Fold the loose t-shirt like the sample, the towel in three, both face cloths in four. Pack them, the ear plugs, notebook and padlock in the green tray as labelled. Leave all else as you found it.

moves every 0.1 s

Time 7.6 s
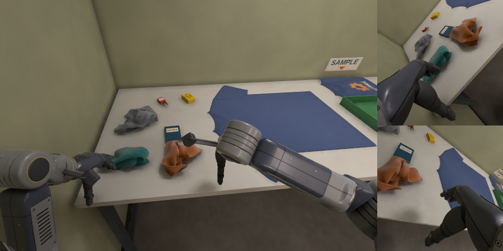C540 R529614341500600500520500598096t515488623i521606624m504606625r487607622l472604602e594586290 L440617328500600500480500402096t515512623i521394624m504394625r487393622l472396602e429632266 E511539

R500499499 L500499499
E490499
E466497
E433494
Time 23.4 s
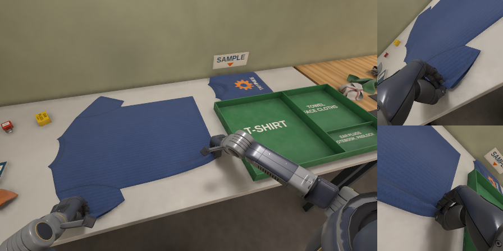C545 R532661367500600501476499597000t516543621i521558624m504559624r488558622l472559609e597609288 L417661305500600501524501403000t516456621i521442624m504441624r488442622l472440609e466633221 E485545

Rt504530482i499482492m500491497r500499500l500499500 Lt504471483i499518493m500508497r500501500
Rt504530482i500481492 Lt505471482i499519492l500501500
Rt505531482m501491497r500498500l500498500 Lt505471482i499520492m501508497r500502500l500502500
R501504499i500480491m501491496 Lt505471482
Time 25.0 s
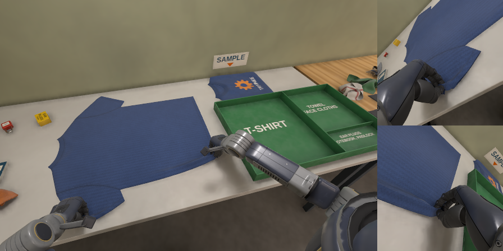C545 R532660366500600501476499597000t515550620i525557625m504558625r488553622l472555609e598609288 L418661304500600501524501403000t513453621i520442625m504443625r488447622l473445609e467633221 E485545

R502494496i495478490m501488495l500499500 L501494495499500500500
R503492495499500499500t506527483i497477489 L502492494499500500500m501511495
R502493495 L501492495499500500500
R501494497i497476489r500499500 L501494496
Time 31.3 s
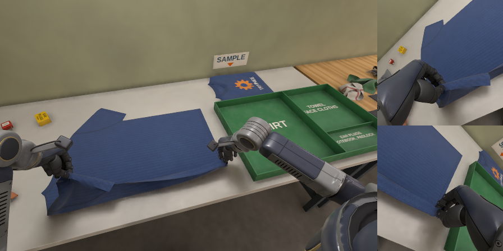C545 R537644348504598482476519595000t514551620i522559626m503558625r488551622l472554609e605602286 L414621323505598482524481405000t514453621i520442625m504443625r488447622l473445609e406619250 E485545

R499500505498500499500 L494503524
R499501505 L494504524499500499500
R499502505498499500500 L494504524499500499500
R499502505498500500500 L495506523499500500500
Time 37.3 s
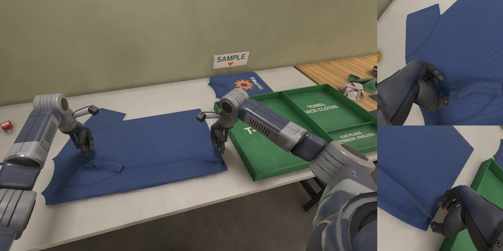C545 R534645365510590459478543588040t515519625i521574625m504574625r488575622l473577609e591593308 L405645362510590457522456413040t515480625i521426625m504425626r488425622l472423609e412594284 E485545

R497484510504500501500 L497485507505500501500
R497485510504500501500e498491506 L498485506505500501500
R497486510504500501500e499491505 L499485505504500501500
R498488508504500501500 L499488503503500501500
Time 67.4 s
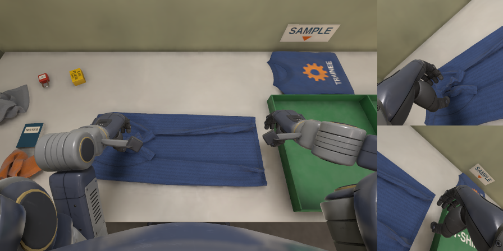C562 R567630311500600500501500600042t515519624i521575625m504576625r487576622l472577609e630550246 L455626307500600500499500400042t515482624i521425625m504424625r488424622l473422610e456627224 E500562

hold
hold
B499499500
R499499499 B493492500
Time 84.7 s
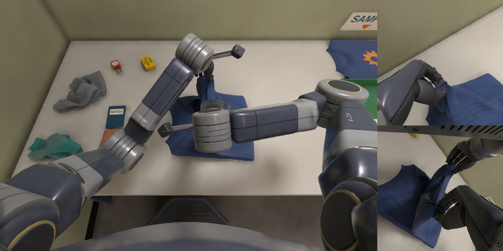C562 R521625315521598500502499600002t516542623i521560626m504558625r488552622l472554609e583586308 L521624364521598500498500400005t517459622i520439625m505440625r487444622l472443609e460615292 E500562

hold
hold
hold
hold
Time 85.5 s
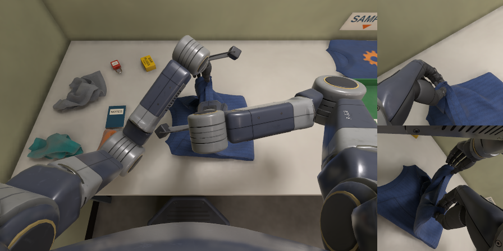C562 R519626315521598500502499600002t516542623i521560626m504558625r488552622l472554609e582584309 L519626364522598499499500400005t517459622i520439625m505440625r487444622l472443609e459616291 E500562

R484510499500500498500e482490511 L483511500500500497500
R484512499e481489511 L483512500500500497500
R484512499500500499500e481487511 L483512500500500498500
R484512499e480488509 L484513500501500498500
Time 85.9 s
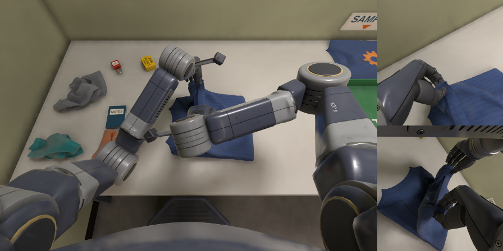C562 R512632315524597500502499600002t516542623i521560626m504558625r488552622l472554609e574579314 L512632365525597499498500400005t517459622i520439625m505441625r487444622l472443609e455619285 E500562

R485512499500499499500e480489508 L485513499501500497500
R486513499e480490506 L485513499500499497500
R485513499500500499500e482497504 L485513500500499498500
R486513499500500499500e483503501 L486513500500500498500
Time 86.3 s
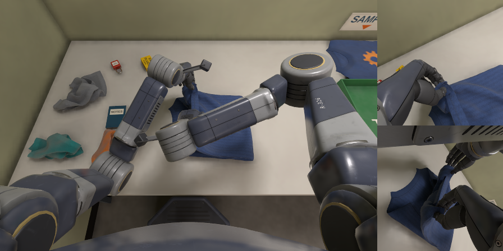C562 R506638316525597500501500600002t516542623i521560626m504558625r488552622l472554609e565576317 L506638365529596500499500400005t517459622i520439625m505441625r487444622l472443609e452623280 E500562

R486514499500500499500 L486514499500500498500
R487514499500500499500 L486514499500500497500
R487514499500500498500 L487513500500500497500
R487514499500500498500 L488513500500500497500
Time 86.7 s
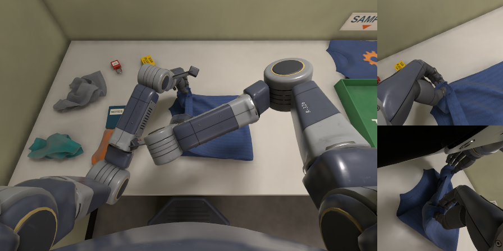C562 R500644316528596500501500600002t516542623i521560626m504558625r488552622l472554609e557580317 L500644365533594499499500400005t517459622i520439625m505441625r487444622l472443609e450625274 E500562

R487515499500500498500 L487514500500500497500
R488515499 L488515499500500497500
R488516499500500499500 L488514500501500498500
R489516499500500498500e484505497 L489514500501500498500
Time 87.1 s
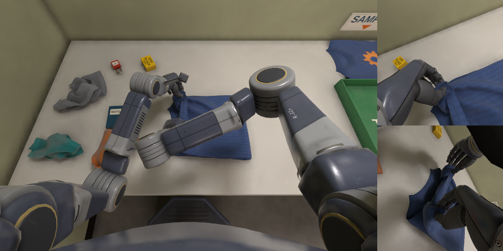C562 R495651316531595499501500600002t516542623i521560626m504558625r488552622l472554609e550583315 L495650366537593500499500400005t517459622i520439625m505441625r487444622l472443609e448627270 E500562

R489516499500500498500 L489515500500500497500
R489516499500500498500 L489515499500500497500
R490516499 L490514499500499497500
R492513499501499499500 L492512499500499498500
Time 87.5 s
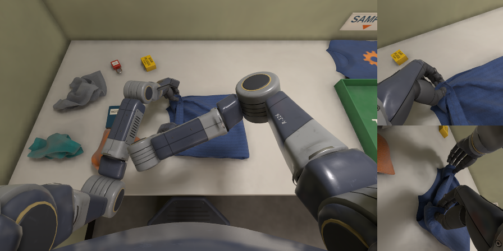C562 R490658316534594499501500600002t516542623i521560626m504558625r488552622l472554609e544586313 L491657366541591500499500400005t517459622i520439625m505441625r487444622l472443609e447628266 E500562

R494509499 L495508500500500499500
R497505499 L497504500
R500501499500500500500
hold
L501499499
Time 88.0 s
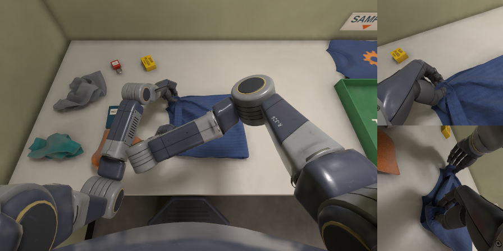C562 R489660316534594500501500600002t516542623i521560626m504558625r488552622l472554609e542588312 L489659366542591500499500400005t517459622i520439625m505441625r487444622l472443609e447628266 E500562

hold
R500500499
L501500499
L502500499
hold
L501499499
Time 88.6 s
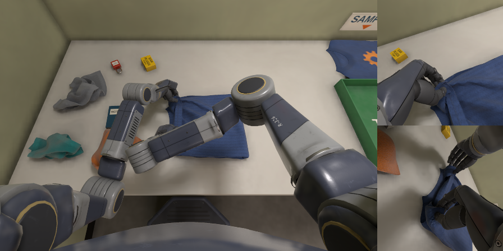C562 R489660316534594500501500600002t516542623i521560626m504558625r488552622l472554609e541588312 L490659366542591500499500400005t517459622i520439625m505441625r487444622l472443609e447628266 E500562

hold
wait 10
Re498496500 Le499496500
Re498494499 L500500499e499493499
Re498494498 Le500491499
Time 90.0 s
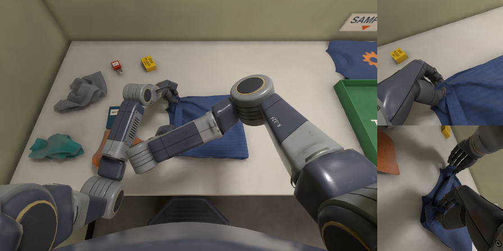C562 R489662316534594500501500600002t516542623i521560626m504558625r488552622l472554609e541588312 L490660366542591500499500400005t517459622i520439625m505441625r487444622l472443609e447628265 E500562

R501501499e499494497 L501501499e500489499
Re498493496 Le500486499
Re498492495 Le500484498
R500500499e497491495 Le501483499
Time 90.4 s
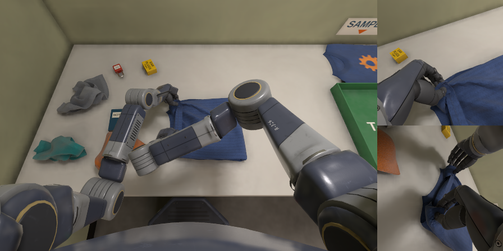C562 R489668316534594500501500600002t516542623i521560626m504558625r488552622l472554609e540590310 L490666366542591499499500400005t517459622i520439625m505441625r487444622l472443609e447628265 E500562

Re497490495 Le501482499
Re497489494 Le500481500
Re497489494 Le500480500
Re496489494 Le500480501
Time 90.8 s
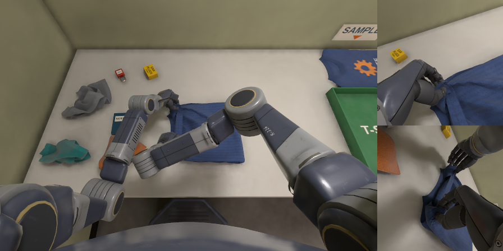C562 R489676316535594500501500600002t516542623i521560626m504558625r488552622l472554609e539594308 L490675366542591499499500400005t517459622i520439625m505441625r487444622l472443609e447628264 E500562

Re496489493 Le500480502
Re496489493 Le500479502
Re496488493 Le500479503
Re495488492 Le500479504
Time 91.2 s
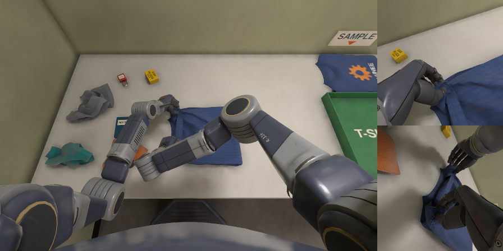C562 R489685316535594500501500600002t516542623i521560626m504558625r488552622l472554609e537598305 L490684366542591499499500400005t517459622i520439625m505441625r487444622l472443609e447628265 E500562

Re495488492 Le500479504
Re496490493 Le500481504
Re496492494 L500499499e500484504
R501499499e497493495 Le500488504
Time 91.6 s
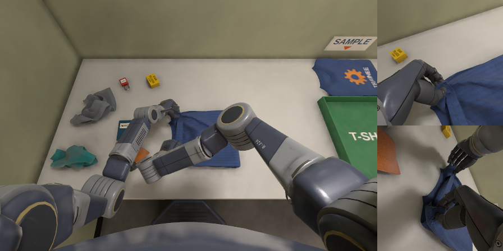C562 R489693316534594500501500600002t516542623i521560626m504558625r488552622l472554609e535601302 L490692366542591499499500400005t517459622i520439625m505441625r487444622l472443609e447628266 E500562

Re498495497 L501498499e500491503
R500499499 Le500494502
hold
hold
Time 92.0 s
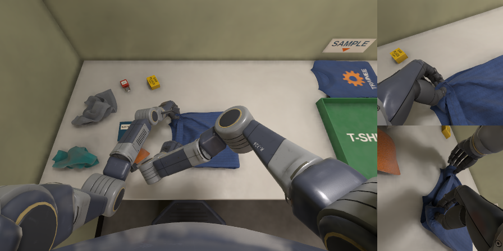C562 R489696316534594500501500600002t516542623i521560626m504558625r488552622l472554609e534602301 L490694366542591500499500400005t517459622i520439625m505441625r487444622l472443609e447628267 E500562

R501499499
hold
R501498499
R503493499 L502494499
R506487499500500501500 L505488499
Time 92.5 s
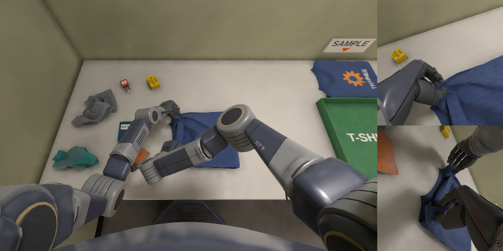C562 R490694316534594500501500600002t516542623i521560626m504558625r488552622l472554609e535601301 L491692366542591499499500400005t517459622i520439625m505441625r487444622l472443609e448628267 E500562

R510480500500501502500 L508481499
R513474500500501503500 L511476499
R514472499500500503500e524486515 L513474499
R515472499500500503500e523485514 L514474498500500499500
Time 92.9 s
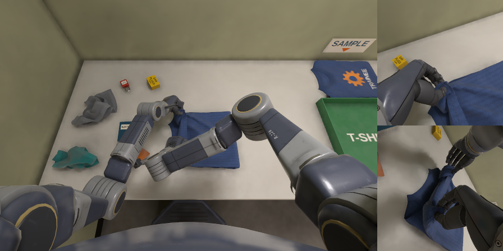C562 R495683316530595500501500600002t516542623i521560626m504558625r488552622l472554609e544597307 L495682366542591500499500400005t517459622i520439625m505441625r487444622l472443609e448628265 E500562

R516473499500500503500e524486512 L514474498
R516474499500500503500e524487510 L514474498
R517474499500500503500e524486509 L516474499
R518474499500500502500 L517475499
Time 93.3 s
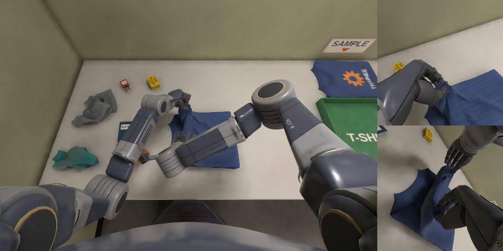C562 R502671316525597500501500600002t516542623i521560626m504558625r488552622l472554609e555591311 L502671365543590500500500400005t517459622i520439625m505441625r487444622l472443609e449628266 E500562

R518474499499500502500 L517475499
R518474499500500502500 L518474498
R519475499500500502500e524484504 L519474498
R520475499500500502500e525482504 L519475498500501500500
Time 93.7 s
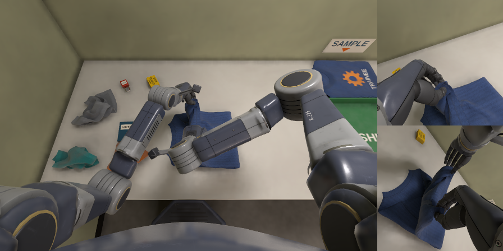C562 R510660315521598500501500600002t516542623i521560626m504558625r488552622l472554609e566585314 L510661365543590500499500400005t517459622i520439625m505441625r487444622l472443609e451627269 E500562

R521476499500501502500e527483502 L520475499
R521476498500501502500e528483500 L521475499
R521477498500500503500e529481498 L522475498
R521478498 L521477498
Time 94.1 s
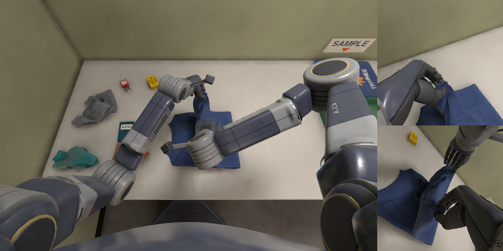C562 R519650315517599500501500600002t516542623i521560626m504558625r488552622l472554609e578577313 L519650364543591499499500400005t517459622i520439625m505441625r487444622l472443609e453625274 E500562

R522478498500500502500 L521478498
R522479499500500503500 L523478498
R523481499 L523479498
R524481498500500502500e532476487 L523480498
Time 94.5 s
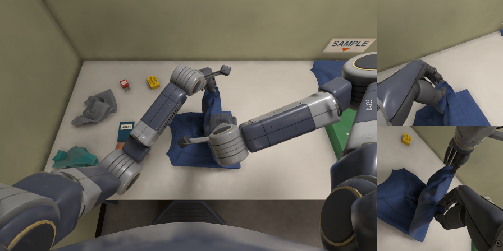C562 R529641315514599500501500600002t516542623i521560626m504558625r488552622l472554609e592569309 L529641364542591499499500400005t517459622i520439625m505441625r487444622l472443609e457622280 E500562

R524480498500500502500 L524481498
R525480498499500502500 L524480498
R525481498499500502500 L525480498i500514495
R526481498500500502500e533472469 L526481498e509492508
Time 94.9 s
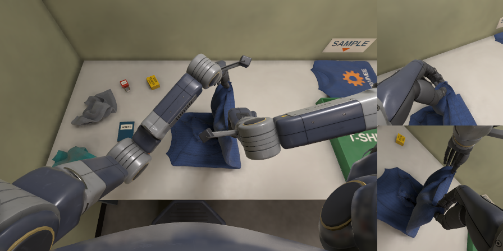C562 R540633314510599499501501600002t516542623i521560626m504558625r488552622l472554609e606558300 L540633364543591499499500400005t517459622i521439625m505441625r487444622l472443609e463618286 E500562

R527482498500500502500e532470464 L526482497e516487514
R527484498500500502500e531470459 L526483498
R527488498500500502500e527472456 L527486498
R528491498500500502500e523473453 L527490498
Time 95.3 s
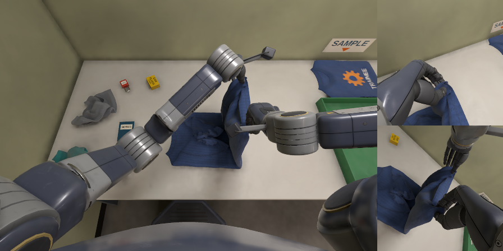C562 R553626314507600499501501600002t516542623i521560626m504558625r488552622l472554609e619545282 L552626363542591499499500400005t517460622i521439625m505441625r487444622l472443609e471612292 E500562

R528494498500500503500e518476450 L527494498
R528497498e515480451 L528497498
R528499497500500502500e512491449 L528499497
R529501498501500502500e509494450 L528500498
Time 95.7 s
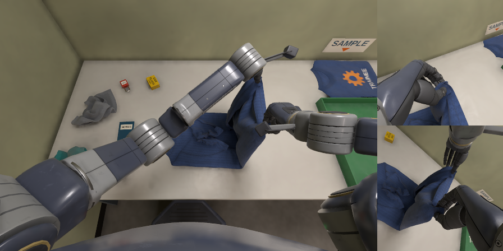C562 R565626313503600499501501600002t516542623i521560626m504558625r488552622l472554609e626538260 L565626362542591499498500400005t517460622i521439625m505441625r487444622l472443609e479605294 E500562

R530502499501500502500e504493454 L529502498
R530503498500500502500e501496458 L529503498
R524504498500501502500e500499469 L523503498
R517504499e500497482 L516502498
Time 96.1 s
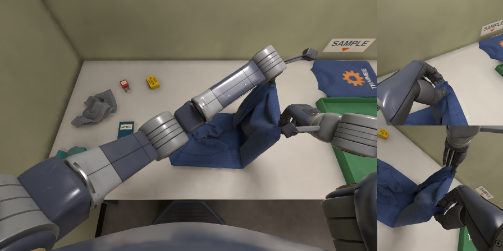C562 R577628313500600500502500600002t516542623i521560626m504558625r488552622l472554609e626536242 L577628362542591499498500400005t517460622i521439625m505441625r487444622l472443609e487598295 E500562

R508502499 L508502499
R502500499500500500500
hold
hold
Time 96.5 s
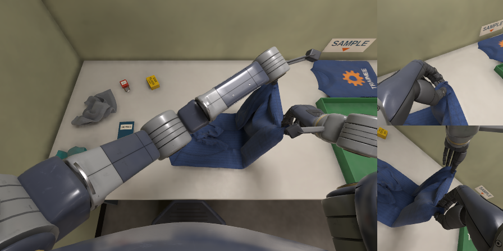C562 R579628313500600500501500600002t516542623i521560626m504558625r488552622l472554609e626535240 L579628362543591499499500400005t517460622i521439625m505441625r487444622l472443609e489597295 E500562

hold
hold
L498499498
hold
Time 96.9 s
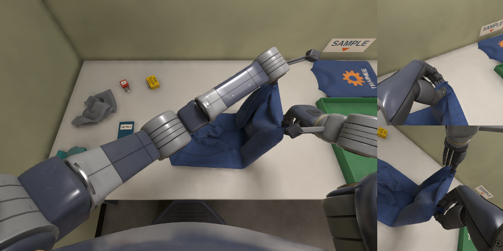C562 R579628313500600500502500600002t516542623i521560626m504558625r488552622l472554609e626535240 L578628362543591499499500400005t517460622i521439625m505441625r487444622l472443609e489597295 E500562

R498499499
hold
L498499498
hold
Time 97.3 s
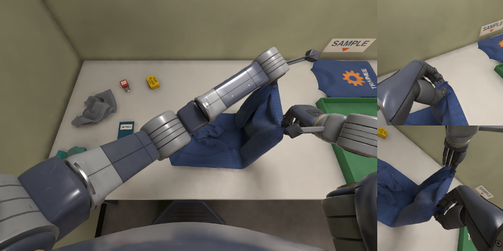C562 R579628313500600500502500600002t516542623i521560626m504558625r488552622l472554609e626535240 L578628362543591499499500400005t517460622i521439625m505441625r487444622l472443609e489597295 E500562

hold
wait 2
R493502499 L494501499
R487504499500500499500 L488504499
R481507499500499498500 L482507500
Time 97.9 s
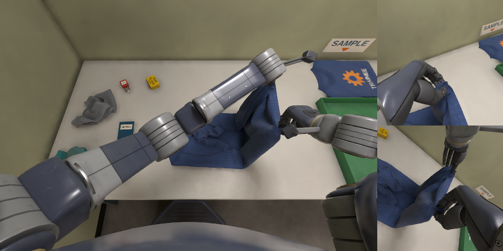C562 R576629313501600500501500600002t516542623i521560626m504558625r488552622l472554609e627539242 L576629362542591499499500400005t517460622i521439625m505441625r487444622l472443609e487599295 E500562

R476509499500499497500 L477509500
R474511499 L476511499501499500500
R474512499500500498500 L476512499
R475512499500500497500 L477512499500500500500
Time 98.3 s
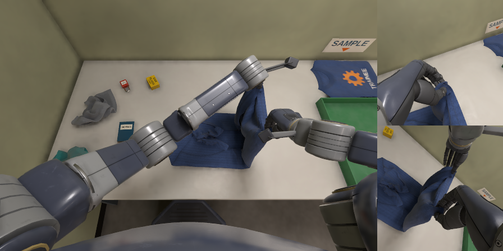C562 R566634313504600500501500600002t516542623i521560626m504558625r488552622l472554609e629553253 L566634362542591501500501400005t517460622i521439625m505441625r487444622l472443609e480607292 E500562

R476513499500500496500e494531536 L477512499
R477514499500500496500 L477513499500500498500
R476514499501500496500 L476514500
R476514499500500496500 L477515499500500498500
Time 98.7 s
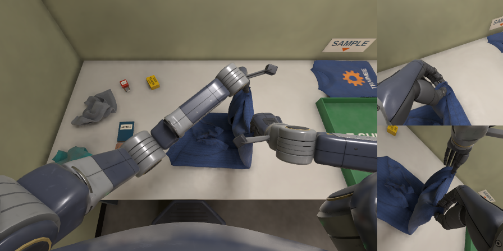C562 R556640313510600500501500600002t516542623i521560626m504558625r488552622l472554609e625568268 L557640363544590500499501400005t517460622i521439625m505441625r487444622l472443609e472613289 E500562

R477515499500500496500 L477515499
R477515499500500496500 L477515499500500498500
R477515499500500496500e476526528 L478515499
R477515499500500496500e474524526 L478515499500500498500
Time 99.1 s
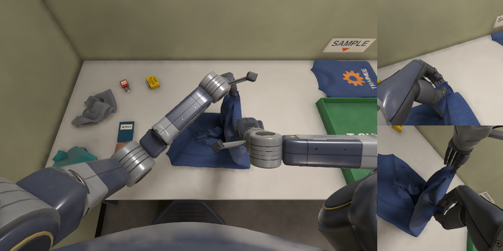C562 R547647314516599500501500600002t516542623i521560626m504558625r488552622l472554609e616581281 L547647363546589500499500400005t517460622i521439625m505441625r487444622l472443609e465619284 E500562

R476515499500500496500 L477515499500500498500
R476515499501500496500 L477514499500500498500
R477515499501500495500 L477515499500500498500
R477515498500500495500 L477515499500500498500
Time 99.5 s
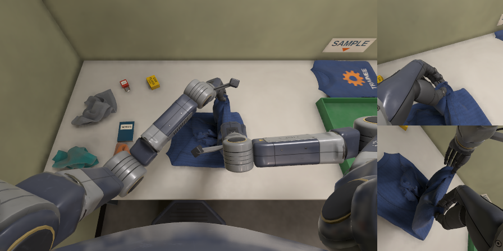C562 R538654314522597500501500600002t516542623i521560626m504558625r488552622l472554609e603592289 L538654363549587500499500400005t517460622i521439625m505441625r487444622l472443609e459623278 E500562

R477515499500500496500 L478515499500500498500
R477516499500500496500 L478516499500500498500
R478516499500499496500e471515509 L479516499500500498500
R479517499500499496500e472513508 L479517499500500498500
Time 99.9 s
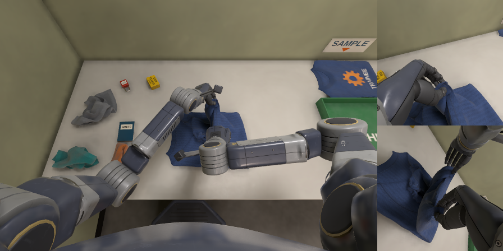C562 R528661314529596500500500600002t516542623i521560626m504558625r488552622l472554609e591601293 L529661363552586500499500400005t517460622i521439625m505441625r487444622l472443609e455626273 E500562

R480517499501500496500e472513505 L479518500500500498500
R480518499501500496500 L480518500500500497500
R480519499500500495500 L481518499501500497500
R480519500500500495500 L481520499501500497500
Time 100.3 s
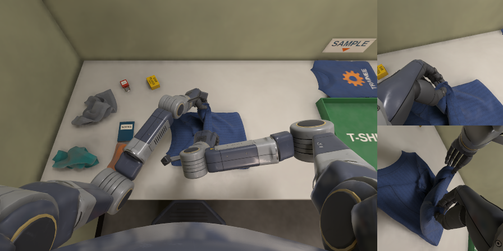C562 R520670314536593500501500600002t516542623i521560626m504558625r488552622l472554609e578607295 L520669363555584500499501400005t517460622i521439625m505441625r487444622l472443609e452627269 E500562

R481520500500500495500 L482520500500500497500
R483521499500500495500 L483520500500500498500t501481492
R484521499501500495500 L484521500500500498500
R485521499501500495500e473506499 L486521500500500498500
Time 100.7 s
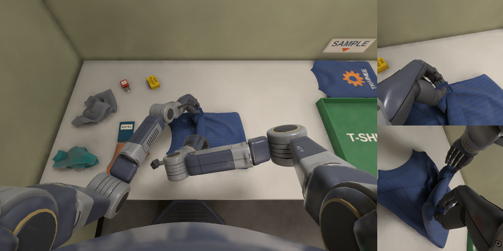C562 R512679314543590500501500600002t516542623i521560626m504558625r488552622l472554609e565612294 L513679364558581500499500400004t517459622i521439625m505441625r487444622l472443609e450628267 E500562

R487522499500499495500e473504499 L488520500500500498500i499515495
R488524499500499495500e474504496 L489520499500500498500
R489523499500500495500e474505494 L490520499500500498500
R492519498500500496500e478504495 L492516499r500502500
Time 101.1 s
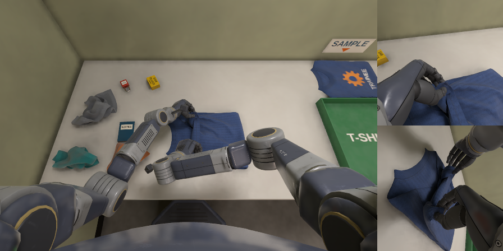C562 R507689314551586500501500600002t516542623i521560626m504558625r488552622l472554609e553614292 L508688364561579499499500400005t517460622i521439626m505441625r487444622l472443609e448627268 E500562

R495514498500500498500 L494511500l500501500
R497507499 L497506499
R500501499501500500500
L501499499
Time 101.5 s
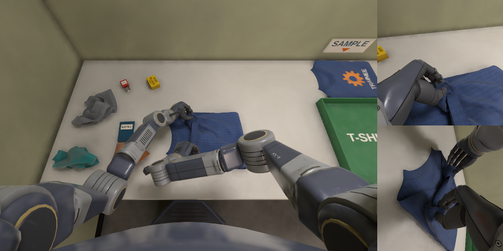C562 R506693314553585500501500600002t516542623i521560626m504558625r488552622l472554609e549615291 L506692364561579499499500400004t517460622i521439626m505441625r487445622l472444609e448627269 E500562

R500499499
hold
hold
R500500500t502518492i499485494 L500499499500500499500t500484494i499513496m500506498
